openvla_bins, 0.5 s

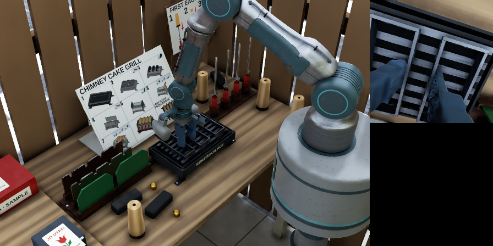R -9 70 1817, 0 76 65, -69 47 -55, 34. Base. Camera 1325, 0 -76 -65

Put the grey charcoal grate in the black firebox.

127 149 147 128 129 127 1 128 128 128
